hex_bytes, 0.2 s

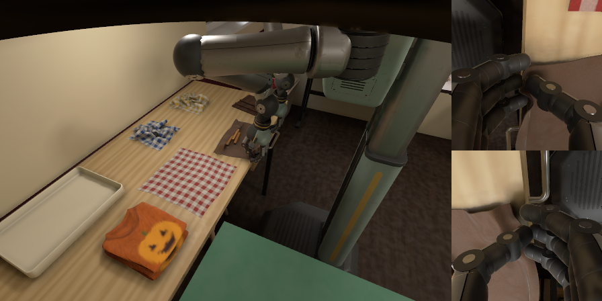R 203 642 932, -11 99 6, 88 13 -45, 0, tips 0 -3 142, 23 3 144, 0 9 147, -23 3 144. L 110 642 744, -12 99 6, -88 -14 45, 1, tips 0 8 142, 23 -6 144, 0 -10 146, -23 -5 144. Base. Camera 1446, 0 64 77, 100 -1 0

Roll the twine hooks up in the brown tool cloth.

7F98787EB7A97FE801FFF8007C881F80081A80D80082B81C80081C80E7FA7C37F6866805801FFF800800800800800800800800800800800800800800800
